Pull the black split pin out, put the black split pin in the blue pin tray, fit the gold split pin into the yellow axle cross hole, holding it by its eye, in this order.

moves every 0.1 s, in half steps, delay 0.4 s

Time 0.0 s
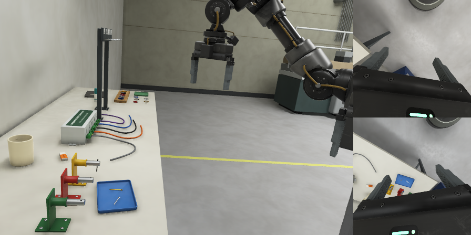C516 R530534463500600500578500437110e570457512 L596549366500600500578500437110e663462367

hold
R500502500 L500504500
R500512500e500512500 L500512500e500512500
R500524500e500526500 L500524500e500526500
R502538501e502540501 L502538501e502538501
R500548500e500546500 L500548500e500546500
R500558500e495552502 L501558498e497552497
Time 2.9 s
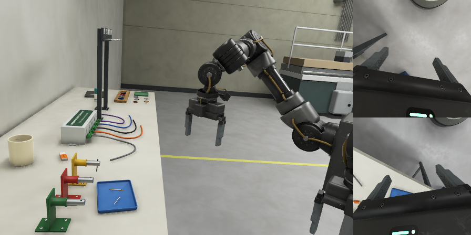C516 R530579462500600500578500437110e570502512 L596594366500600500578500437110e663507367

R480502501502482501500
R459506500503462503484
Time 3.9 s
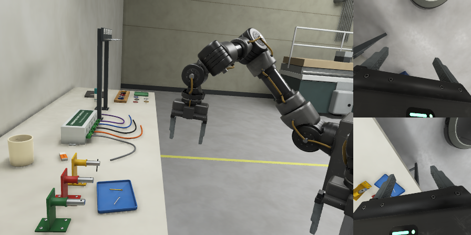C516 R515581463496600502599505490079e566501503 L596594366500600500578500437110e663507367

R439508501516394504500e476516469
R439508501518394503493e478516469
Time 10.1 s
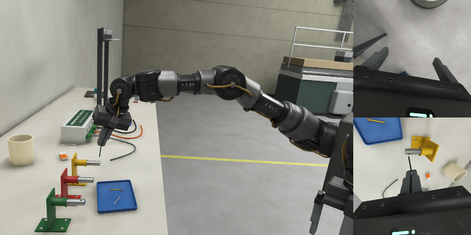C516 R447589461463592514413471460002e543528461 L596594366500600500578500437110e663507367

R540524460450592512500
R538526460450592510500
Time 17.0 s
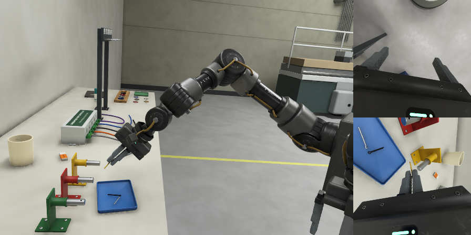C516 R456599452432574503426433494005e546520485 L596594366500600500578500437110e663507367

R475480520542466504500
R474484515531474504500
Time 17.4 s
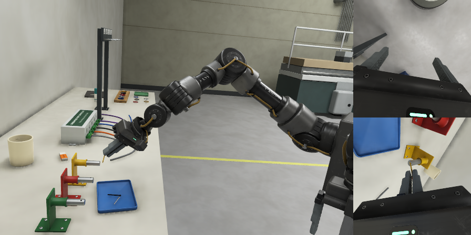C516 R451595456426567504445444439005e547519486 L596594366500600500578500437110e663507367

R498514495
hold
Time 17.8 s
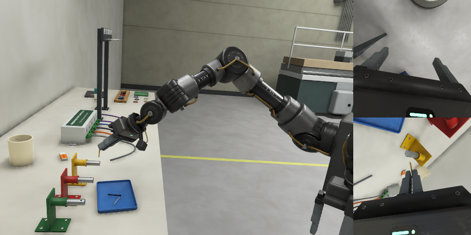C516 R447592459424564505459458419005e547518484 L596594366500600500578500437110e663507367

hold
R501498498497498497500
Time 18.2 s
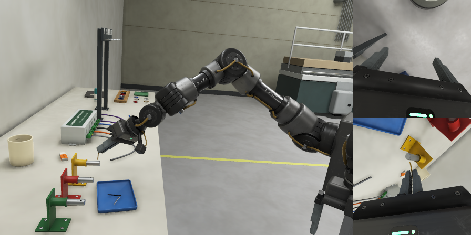C516 R446594459424564505460459418005e547519483 L596594366500600500578500437110e663507367

R501500498
hold
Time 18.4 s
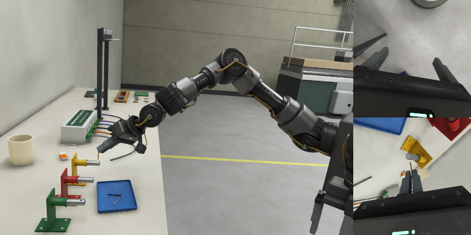C516 R446594459424564505459459418005e547519483 L596594366500600500578500437110e663507367

R502504496
hold
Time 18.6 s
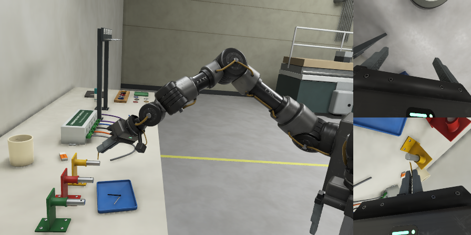C516 R446594458425565504459458419005e547519484 L596594366500600500578500437110e663507367

R502504496
R499504497
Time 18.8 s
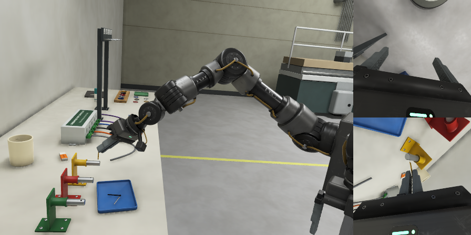C516 R446594458425566503459458419005e547519484 L596594366500600500578500437110e663507367

R499504497
R501504498
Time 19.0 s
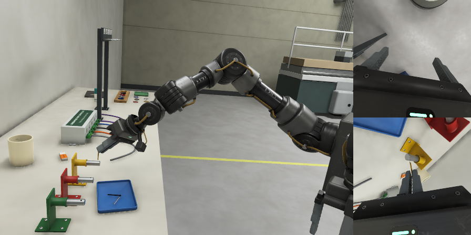C516 R446594458425566503459458419005e547519484 L596594366500600500578500437110e663507367

hold
hold
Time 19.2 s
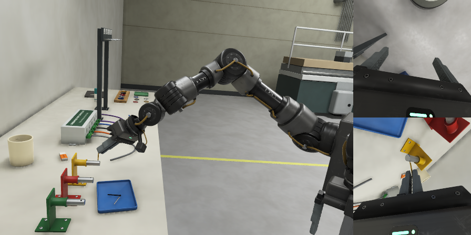C516 R447594458425566503459458419005e546519484 L596594366500600500578500437110e663507367

hold
R502504496
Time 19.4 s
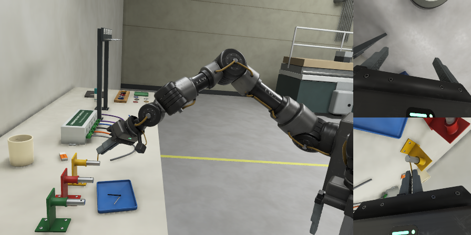C516 R446595457425566503459458419005e546519484 L596594366500600500578500437110e663507367

R502508494
R501512492
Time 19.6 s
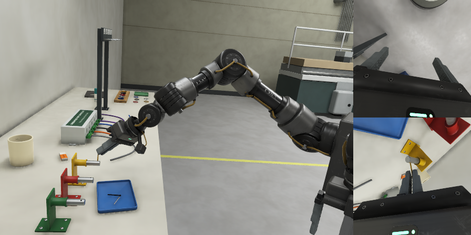C516 R446595457425566503459458419005e546520483 L596594366500600500578500437110e663507367

R501512492499498497500
R502510494492492488500
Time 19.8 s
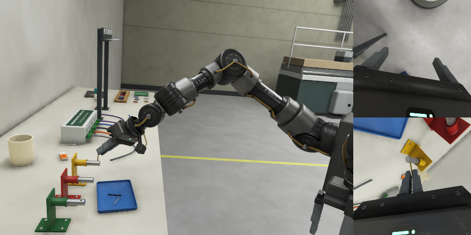C516 R447595457425566503459458419005e546520484 L596594366500600500578500437110e663507367

R504506495487486475500
R503504497483484467500
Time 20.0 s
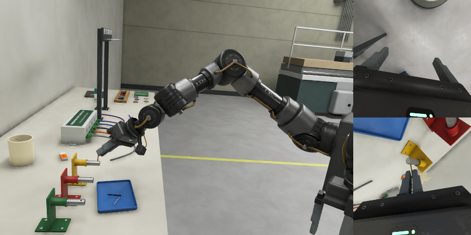C516 R447596457425566503459458419005e546520483 L596594366500600500578500437110e663507367

R502504496484482465500
R502504494481482466500
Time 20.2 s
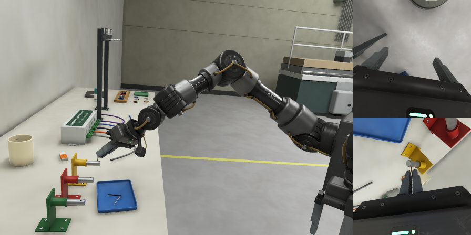C516 R447597456426567502459458419005e546520482 L596594366500600500578500437110e663507367

R502504494481482466500
R502504496481482466500e482530486
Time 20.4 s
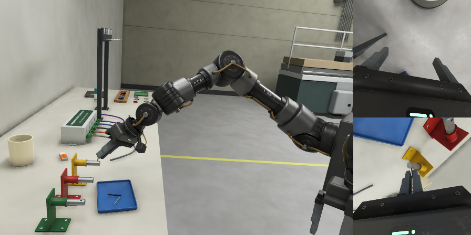C516 R447598456433574495460457419005e545521485 L596594366500600500578500437110e663507367

R502504496482480465500
R502504494484480465500
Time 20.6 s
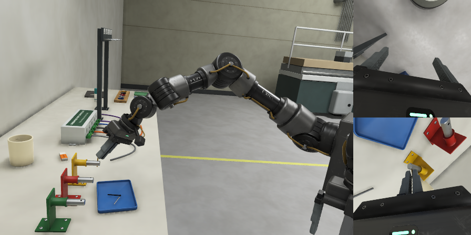C516 R447598455442581487459458419005e544523487 L596594366500600500578500437110e663507367

R500506494483482467500
R500506494484484470500
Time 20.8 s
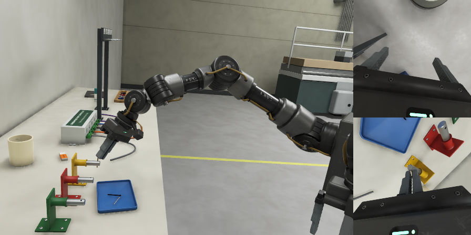C516 R447599455453585479459457419005e543526488 L596594366500600500578500437110e663507367

R502506494487486475500
R502508496
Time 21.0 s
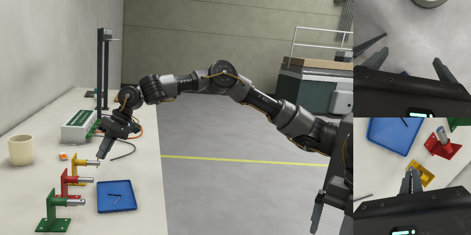C516 R448599455465589471459457419005e541529486 L596594366500600500578500437110e663507367

R502510496496496494500
R502508496
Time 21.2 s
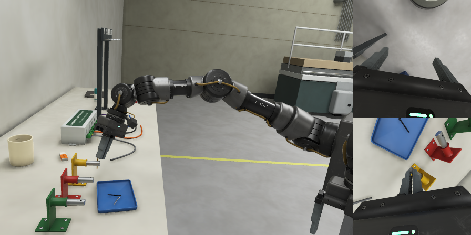C516 R448599455477590464460457419005e538536484 L596594366500600500578500437110e663507367

R500508496
R500506496
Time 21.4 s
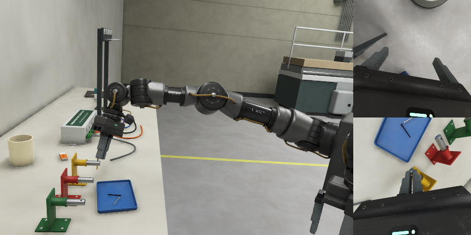C516 R448599454485590460460457419005e534547481 L596594366500600500578500437110e663507367

hold
hold
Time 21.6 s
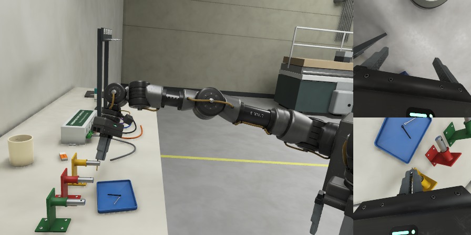C516 R448600454487590459460457419005e533551480 L596594366500600500578500437110e663507367

R501502498
R500500500501502498510
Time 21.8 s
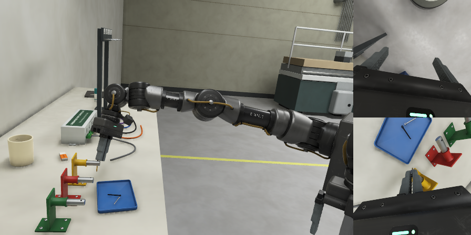C516 R448601454487590459460457419005e533553479 L596594366500600500578500437110e663507367

hold
R500500500500500500500
hold
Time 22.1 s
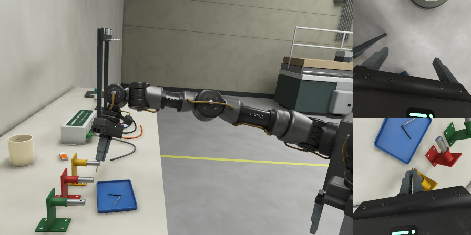C516 R448601454487590459460457419005e533553479 L596594366500600500578500437110e663507367

R502494501
R503480508
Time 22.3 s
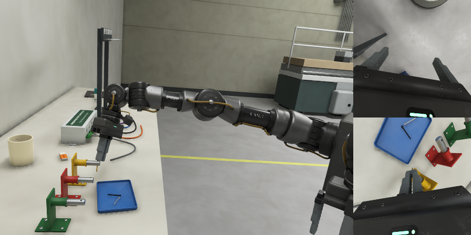C516 R448601454487590459460457419007e533553479 L596594366500600500578500437110e663507367

R507462514502500501535
R521448513e518426535
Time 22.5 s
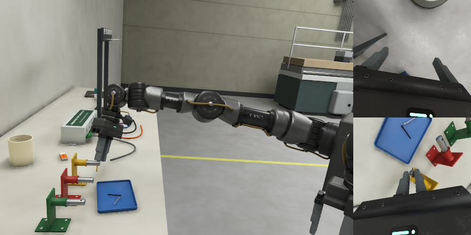C516 R448601454487590459459458419015e533554479 L596594366500600500578500437110e663507367

R534442506500500500500
R545444501
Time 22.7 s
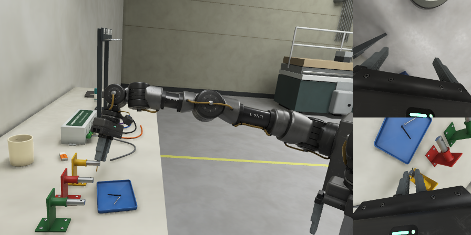C516 R448601454487590459460457419015e533553479 L596594366500600500578500437110e663507367

R546450498
R543460496
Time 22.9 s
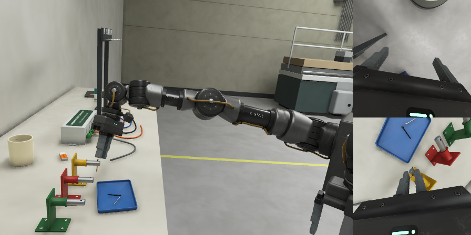C516 R448598455487590459460457419015e533551480 L596594366500600500578500437110e663507367

R535468495
R521480496
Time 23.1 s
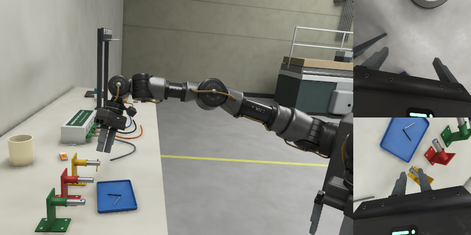C516 R451592456487590460460458419036e536541485 L596594366500600500578500437110e663507367

hold
hold
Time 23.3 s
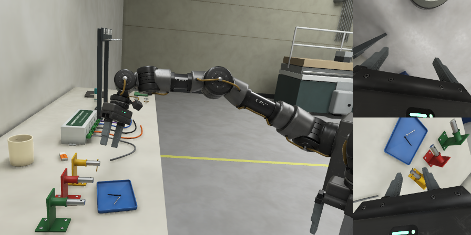C516 R456587456487590459460457419050e540532487 L596594366500600500578500437110e663507367

R500500500
hold
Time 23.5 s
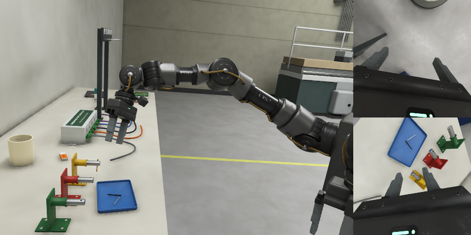C516 R459584455487590459460457419050e543526489 L596594366500600500578500437110e663507367

hold
hold
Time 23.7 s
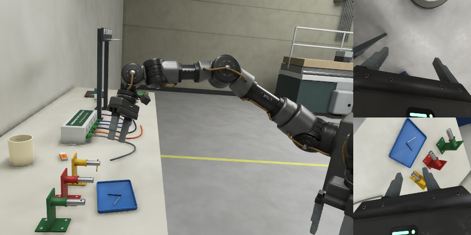C516 R460583455487590459460457419050e544524489 L596594366500600500578500437110e663507367

R500500500
hold
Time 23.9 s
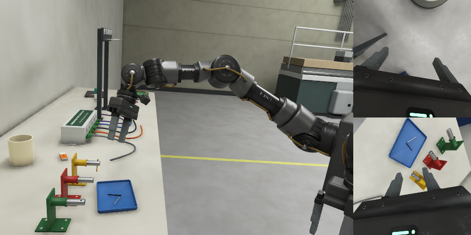C516 R460583455487590459460457419050e544524489 L596594366500600500578500437110e663507367

hold
hold
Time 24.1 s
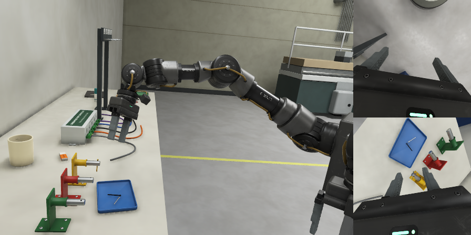C516 R460583455487590459460457419050e544524489 L596594366500600500578500437110e663507367

hold
hold
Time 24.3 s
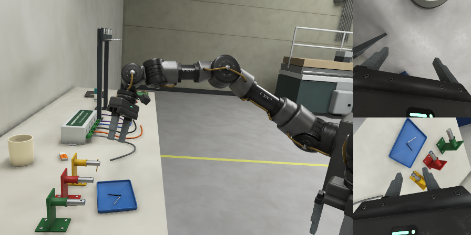C516 R460583455487590459460457419050e544524489 L596594366500600500578500437110e663507367

hold
hold
